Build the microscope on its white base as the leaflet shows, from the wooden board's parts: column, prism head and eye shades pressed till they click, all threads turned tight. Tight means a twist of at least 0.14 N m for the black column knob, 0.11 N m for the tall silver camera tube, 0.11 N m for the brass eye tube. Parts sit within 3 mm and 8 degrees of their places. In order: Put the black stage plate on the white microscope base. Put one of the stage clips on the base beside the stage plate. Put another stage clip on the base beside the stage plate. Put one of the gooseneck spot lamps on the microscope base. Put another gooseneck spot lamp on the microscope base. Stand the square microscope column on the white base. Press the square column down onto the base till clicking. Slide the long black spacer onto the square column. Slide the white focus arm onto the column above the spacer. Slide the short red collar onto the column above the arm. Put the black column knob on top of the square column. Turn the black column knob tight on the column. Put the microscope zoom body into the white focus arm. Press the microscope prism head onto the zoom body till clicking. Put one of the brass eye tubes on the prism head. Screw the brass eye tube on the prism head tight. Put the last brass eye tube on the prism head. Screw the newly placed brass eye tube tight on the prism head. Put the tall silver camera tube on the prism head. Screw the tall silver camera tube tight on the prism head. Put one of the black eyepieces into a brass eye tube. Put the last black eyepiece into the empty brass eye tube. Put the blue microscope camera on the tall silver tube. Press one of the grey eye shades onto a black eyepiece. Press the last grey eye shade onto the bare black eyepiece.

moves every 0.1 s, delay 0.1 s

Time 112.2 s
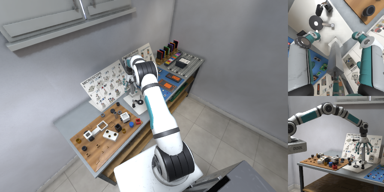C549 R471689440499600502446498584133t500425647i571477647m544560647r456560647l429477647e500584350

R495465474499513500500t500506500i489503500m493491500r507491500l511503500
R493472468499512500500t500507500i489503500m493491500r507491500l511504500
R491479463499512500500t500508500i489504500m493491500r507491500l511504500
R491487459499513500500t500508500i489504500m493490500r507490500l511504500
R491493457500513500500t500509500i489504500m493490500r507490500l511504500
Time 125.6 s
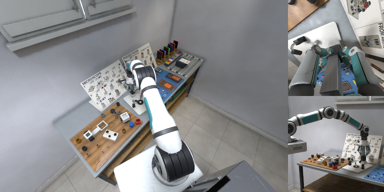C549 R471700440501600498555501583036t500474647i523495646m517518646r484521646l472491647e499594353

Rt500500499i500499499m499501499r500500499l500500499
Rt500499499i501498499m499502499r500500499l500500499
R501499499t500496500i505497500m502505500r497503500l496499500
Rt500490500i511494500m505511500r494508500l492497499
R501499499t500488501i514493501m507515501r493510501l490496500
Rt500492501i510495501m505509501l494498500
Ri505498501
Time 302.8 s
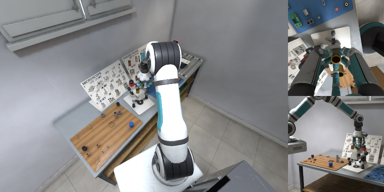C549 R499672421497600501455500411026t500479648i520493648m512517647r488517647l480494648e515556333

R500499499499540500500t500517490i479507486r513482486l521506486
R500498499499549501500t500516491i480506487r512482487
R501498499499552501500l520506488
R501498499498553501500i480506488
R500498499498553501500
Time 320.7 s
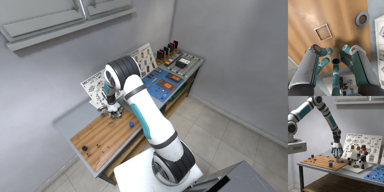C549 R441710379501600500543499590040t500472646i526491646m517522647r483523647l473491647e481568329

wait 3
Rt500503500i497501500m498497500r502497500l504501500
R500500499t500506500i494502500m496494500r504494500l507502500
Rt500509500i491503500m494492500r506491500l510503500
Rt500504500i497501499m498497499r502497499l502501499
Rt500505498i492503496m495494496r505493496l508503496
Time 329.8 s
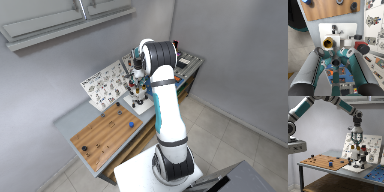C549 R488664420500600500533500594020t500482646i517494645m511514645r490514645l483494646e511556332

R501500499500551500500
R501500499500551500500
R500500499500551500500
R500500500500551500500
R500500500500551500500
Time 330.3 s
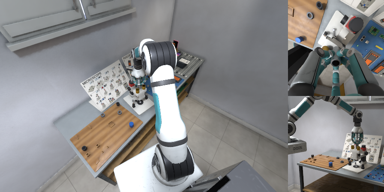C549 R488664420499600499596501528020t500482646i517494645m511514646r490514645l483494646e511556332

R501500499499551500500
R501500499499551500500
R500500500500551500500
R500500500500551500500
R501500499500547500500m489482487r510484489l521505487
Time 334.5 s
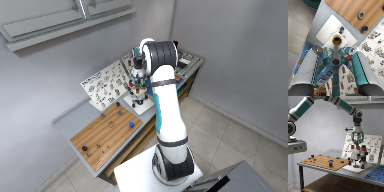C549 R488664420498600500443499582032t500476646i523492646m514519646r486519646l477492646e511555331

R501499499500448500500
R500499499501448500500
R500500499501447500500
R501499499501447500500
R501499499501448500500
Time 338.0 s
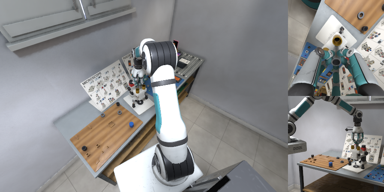C549 R488664420498600499461500592020t500482646i517493646m511515646r490514645l483495645e511556332

R500499500499552500500
R500499500499552500500
R500499499499552500500
R501499499499552500500
R501499499499552500500m489482488l520504488
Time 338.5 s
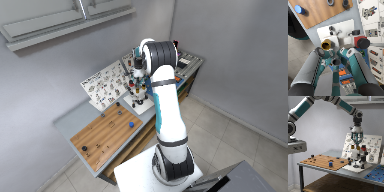C549 R488664420498600499554502584020t500482646i517494646m510515646r490514645l483495645e511555332

R501499500499553500500
R500499500499553500500
R500499499499552500500
R501499499499552500500
R501499499499552500500
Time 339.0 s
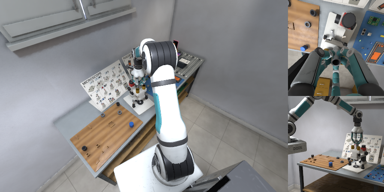C549 R488664420498600500600502503020t500482646i517494646m511515646r490514645l483495646e511555332

R501499500499552500500
R500499500499552500500
R500499500499549500500
R501499499500531500500
R501499499500511500500
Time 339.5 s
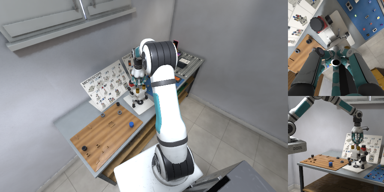C549 R488664420498600500560501420020t500482646i517494646m511515646r490514646l483495646e511555332

hold
R500499500500500500500t500515491i481510487m489482488r512484488l521503487
hold
hold
R501499500500499500500t500511494i485508491m492486492r509488492l516503491
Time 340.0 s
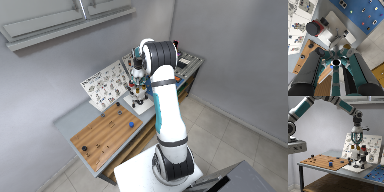C549 R488664420499600500552501415020t500482645i517494646m511515646r490514646l484494646e511555331

R501499500500497500500t500504498i495503497m497495497r503496497l506501497
R501499500500497500500t500499500i500499500m500500499r500500499l499500500
R501499499500497500500i501499500m500500499r500500499
R501499499500494500500t500499500
R501498499500489501500t500499500i501500500m501500500r500500499l500499500
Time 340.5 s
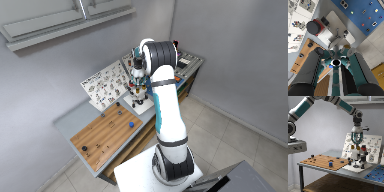C549 R488664420499600500556500417024t500481646i519494646m512517646r488516646l481494646e511556332

R501498500501480501500t500497500i503499500m502501500r499502500l498499500
R501499500501471500500m502502500l497499500
R501499499501461500500m501501500r500502500
R500499499500452500500l499500500
R501499499501448500500m500501500r500501500l499500500
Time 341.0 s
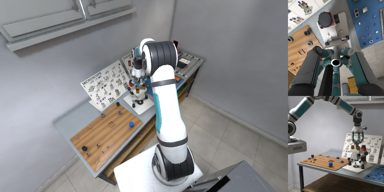C549 R489664420498600500590502457029t500478646i521493646m513518646r487518646l479493646e511555331

R501499499501448500500t500499500i501500500m501501500r499501500l499500500
R501499499501448500500
R500499499501448500500l498500500
R500499499500448500500t500499501r499501501
R501499499500448500500
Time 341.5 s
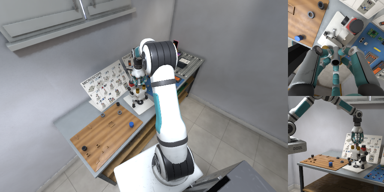C549 R488664420499600500586501550031t500477646i522493646m514519646r486519646l478493646e511555331

R501499499501448500500i501500501
R501500499501448501500
R501499499501448500500
R501499500501448500500
R500499499501448500500
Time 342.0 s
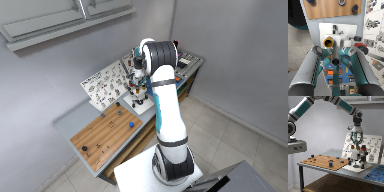C549 R489664420499600500508500600033t500476647i523493647m514519646r486520647l477493646e511555331

R501499499500448500500
R501499499500448500500
R501499500501448500500
R501499499501448500500
R500499499501448500500
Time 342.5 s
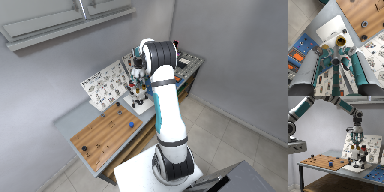C549 R489664420499600500422499563033t500476647i523493647m514519646r486520647l477493646e511555331

R500499499501448500500
R501499499501448500500
R501499499501448500500
R501499499501448500500
R501499499501447500500
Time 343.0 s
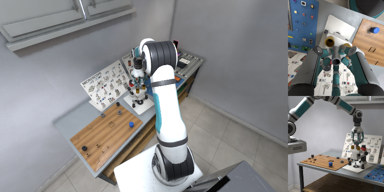C549 R488664420499600500404499472033t500476647i523493647m514519646r486520647l477493646e511555331

R501499499500447500500
R500499500500448500500
R500499500501452501500
R501499499501470501500
R501499499500489500500
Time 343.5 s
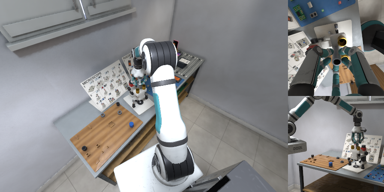C549 R488664420498600500464499407033t500476647i523493647m514519646r486520647l477493646e511555331

R501499499
hold
Rt500502500i497501500m499500501r501498500l501500501
R501499499501501500500t500506500i494502500m497497501r503496500l504501501
R501499499501502500500r503496500
R500499499500503500500t500506500i494502500m497495500r503496500l506502500
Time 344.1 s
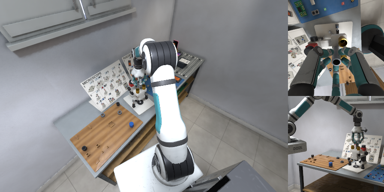C549 R489664420499600500467499405030t500478647i521493647m514519647r486519647l478493647e511555331

R500499499500504500500i495501499m497495499r503495499l506502499
R500499499500506500500t500505497i492503496m495493496r504494496l507502496
R500500499500510500500t500510494i485505491m490488491r509488492l513504492
R501500500499520500500t500512493i484506490m489487490r509488491l514504491
R501499500499529500500
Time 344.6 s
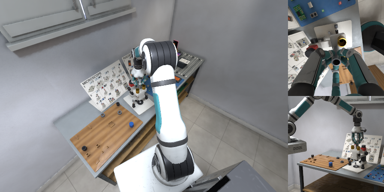C549 R488664420499600500457500410021t500482647i517494647m512515647r489515646l483495646e511555331

R500498499500540500500r509488492
R500498499500548500500
R500498499500551500500t500512493i483505489m489487490r509487491l514503492
R500498500499552500500t500513493i481506488m488485489r511486490l516504491
R500498500499552500500t500515491i479507486m487484487r512484488l518505489
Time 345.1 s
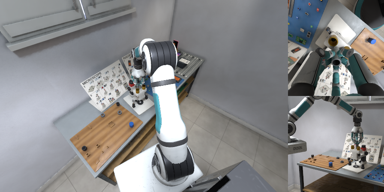C549 R489664420499600500407499463021t500483646i517494647m511515646r489515646l483495646e511555331

R501499500499553500500m486483487r513483487l519505488
R501499499499553500500
R501498499499552500500t500515491
R500498499499552499500
R500498499500552499500
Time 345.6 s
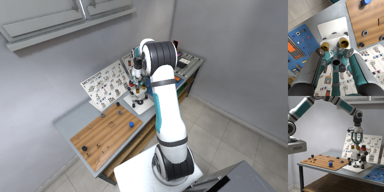C549 R489664420499600499417500556020t500483646i517494646m511515646r489514646l483495646e511556332

R501498499500552500500
R501498499499552500500
R501498500499552500500
R500499500499552500500
R501499499500553500500
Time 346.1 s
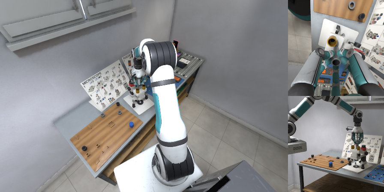C549 R488664420499600499499501600020t500483646i517494646m511515646r489514646l483495646e511556332

R501498499500553500500
R501498500499552500500
R501498500499552500500
R501499500499552500500
R501499499499552500500
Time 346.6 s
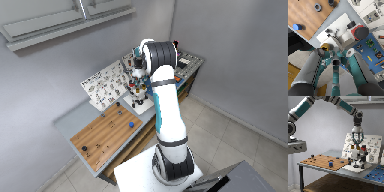C549 R489664420498600499582502557020t500483646i517494646m511515646r489514646l483495646e511556332

R501498499499552500500t500516491i479507486m486484487r514484488l519504489
R500498499499553500500
R500499499499553500500
R501499499500552499500
R501498499500552499500
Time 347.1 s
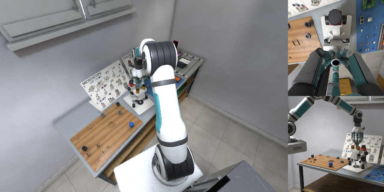C549 R488664420498600499593502464020t500483646i516495646m511515646r489515646l483495646e511556332

R501498499499549500500
R501498499499531500500
R501498499500511500500
Rt500513492i482506489m488486490r512487490l516503491
Rt500511494i485505492m490489492r511489492l512502494
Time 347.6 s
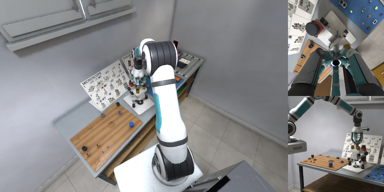C549 R489664420498600500552501414020t500483646i516495646m511515646r489515646l483495646e511555331

hold
Ri485505491
Rl513502493
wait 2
R500498499500499500500t500506497i492502496m495494496r506494496l506501497
R500498499500498500500t500501500i499500500m500499500r500499500l500501500
R501498499500497500500t500499500i501500500m500501500r500501500l499500500
R501498499500496500500r500501500
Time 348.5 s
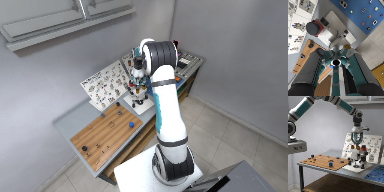C549 R488664420498600500553501415022t500482647i518494647m511516647r488515647l482494646e511555331

R501499499500494500500t500499499i500500499m500500499r500501499l499500499
R501499499500490500500i501499499m501501499l499500499
R501499499501481500500t500496499i504498499m503503499r498503499l496498499
R500499500501471500500t500496500r498503500l497499500
R500499499500460500500i503499500m501502500
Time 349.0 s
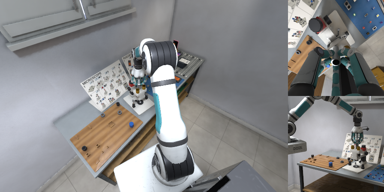C549 R489664420499600500568501426027t500479646i520494646m512518646r487517646l480494646e511555331

R501499499500452500500
R501499499501449501500m500500501l499500501
R501499499501448501500
R501499499501448500500
R501499500501448500500
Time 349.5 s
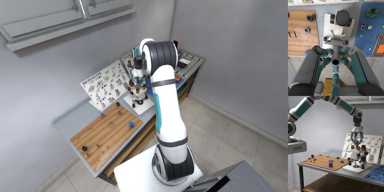C549 R488664420498600500600502503032t500476646i522493646m514520646r485519646l477493646e511555331

R500499500501448500500
R501499499501448500500
R501499499501448500500
R501499499501448500500
R500499499501448500500
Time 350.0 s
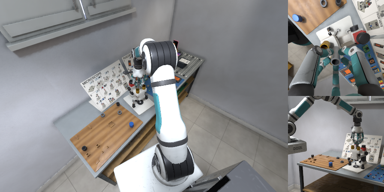C549 R489664420499600500554501584032t500476646i522493646m514520647r485519646l477493647e511555331

R500499499501448500500
R501499499500448500500
R501499499500448500500
R501499500501448500500
R501499500501448500500
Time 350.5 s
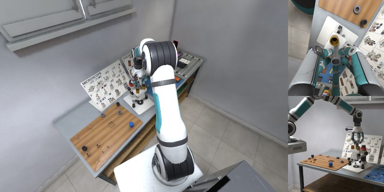C549 R488664420499600500453500588032t500476646i522493646m514520647r485519646l477493647e511555331

R501499499501448500500
R501499499501448500500
R500499499501448500500
R500499499501448500500
R501499499501448500500
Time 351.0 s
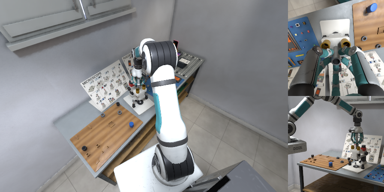C549 R488664420499600500402499520032t500476646i522493646m514520647r485519646l477493647e511555331

R501499499501448500500
R501499499501448500500
R501499499501448500500
R501499499501448500500
R501499499501448500500
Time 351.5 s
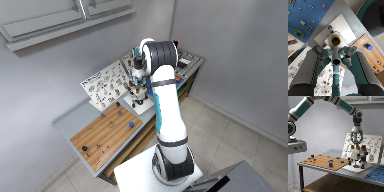C549 R489664420498600500428499431032t500476646i522493646m514520647r485519646l477493647e511555331

R500499499501449500500
R500499499500464500500
R501499499500484500500
hold
hold
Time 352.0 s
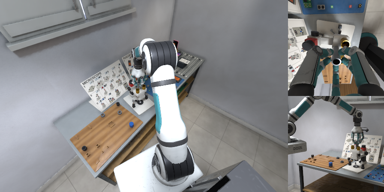C549 R488664420499600500491500400032t500476646i522493646m514520647r485519646l477493647e511555331

hold
hold
hold
R500500500
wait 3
R501499499500501500500t500502501i499500501m499498500r501499501l502501500
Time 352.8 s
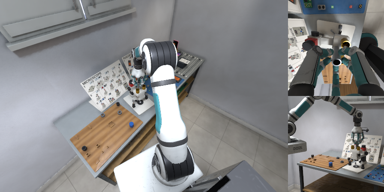C549 R488664420498600500491500400032t500476646i522493646m514520647r485519646l477493647e511555331

R501499499500502500500t500504501i497501501m497496500r503497501l505501500
R501499499500503500500t500505500i496501500m497496500
R501499499500504500500t500506500i495502500m497496500r504495500l505501500
R501499499500506501500t500505500i495502500m500499500r504495500l505502500
R500499499500510501500t500501499i499501499m498497499r502498499l502501499
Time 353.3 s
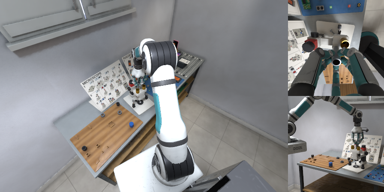C549 R488664420498600500485500401024t500481647i519494647m512517648r488516648l482494647e511555331

R500500499500520500500t500507496i491503495m493490494r506491494l510503495
R501500499499530500500t500512492i483506489m487484488r510484488l517505489
R501499499499540500500t500516490i479508486m485481485r512481485l521506486
R501499500499547500500r512482487
R500498499500551500500
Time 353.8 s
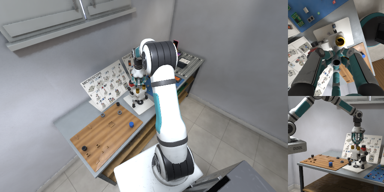C549 R489664420498600500438499422020t500483646i517494646m511515646r490515646l484494646e511555331

R500498499500552500500r511482487
R500498499499553500500
R501498500499553500500
R501498500499552500500
R500498499499552500500
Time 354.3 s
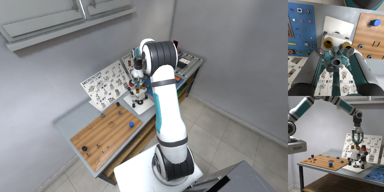C549 R489664420498600500400498507020t500483646i517493646m511515646r490515646l484494646e511555331

R500499499499552500500
R500499499499552500500
R500498499499553500500
R500498499499553500500i481509487r510482487
R500499499499552500500
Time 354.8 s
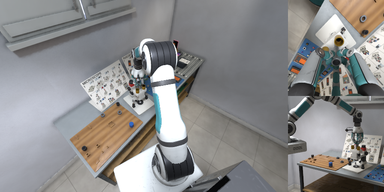C549 R488664420499600500450499587020t500483646i517493646m511515646r490515646l484494646e511555331

R501499499499552500500
R501499500499552500500
R501498500499552500500
R500498500500553500500
R501499499500553500500
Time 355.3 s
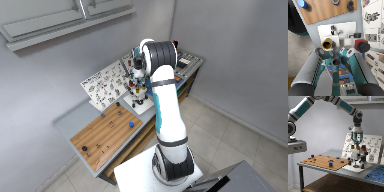C549 R488664420499600499543501590020t500483646i517494646m511515646r490514646l484494646e511556332

R501499499499552500500
R501499500499552500500
R500498500499550500500
R501498499500537500500i481509488m488482487r511482488l520508487
R501499499500522500500
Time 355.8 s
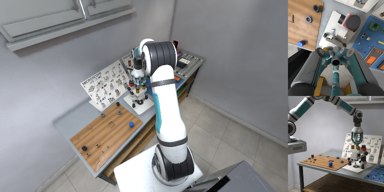C549 R488664420499600499598501519020t500483646i517494645m510515646r489514646l484494646e511556332

R501498500500515500500
R501498500500514500500
R501499500500514501500
R501499499500514501500
R501499499500514500500i482511488m486482487r509481488l521505487
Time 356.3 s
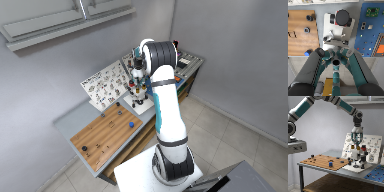C549 R489664420498600499600502491020t500483646i517493645m512514646r490515646l483495646e511556332

R500498500500514500500
R500498500500514500500
R501499500500515500500
R501499499500515500500i482513488m485483487r508480488l521504487
R501498499500513500500
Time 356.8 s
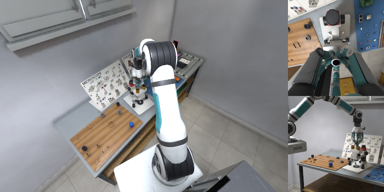C549 R488664420499600500594501465020t500483646i517493645m512514646r491515646l484495646e511556332

R501498500500508500500
Ri482514487m483484486r507478487l521502487
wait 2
R501499500t500507496i491506494m491492494r504489494l511501494
Rt500501500i499500500m500499500r501500500l501500500
Rt500499500i501500500m500501500r499500500l499500500
R501500499r499500500
Rt500499499i501501499m500500499r499500499l500499499
Ri502500499m501501499l500499499
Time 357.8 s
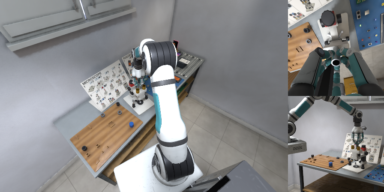C549 R488664420499600500590501456024t500481646i517491646m513515647r490518647l481496647e511556332

Rt500495500i505499500m503504500r497503500l496498500
Rt500491500i509499501m504507500r494506500l492496500
Ri507500501m503506500r494505500l493496500
Rt500496501m501504501r496502501
Rt500499501i502500501m500502501l498498501
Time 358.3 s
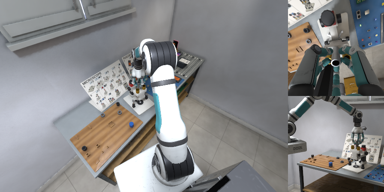C549 R489665420499600500590501456039t500472646i525491646m517521646r485523646l474492646e511556332

Rt500491503i513496504m505508503r494507503l487495505
Rt500471506i539488506m516524505r483523505l458486505
Rt500456504i561481497m528540503r471539503l436479495
Rt500451497i566479484m530542497r469542497l437480485
Rt500465494m522530494l452485479
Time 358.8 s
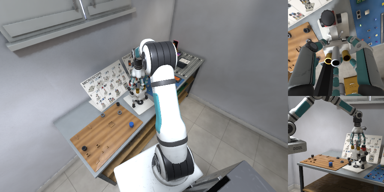C549 R489665420499600500590501456110t500437652i572477651m537551652r463551653l425476650e511556332

Rt500481495i523492488m511515495
Ri512496491l487496490
Ri509497492l495498495
Ri507498494
R500498499t500505500m499499500r500499500
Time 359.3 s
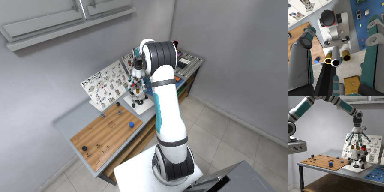C549 R489665420499600500590501456158t500410646i609464632m553572647r448572647l390465632e511556332

R499493498t500509500m497496500r503496500
R497489496500499500500t500511500m495493500r505494500
R493487490500497500500t500510500m494492500r506492500
R488489484500496500500t500508500m494492499r506492499
R482492477500496500500t500506500m494492499r506492499
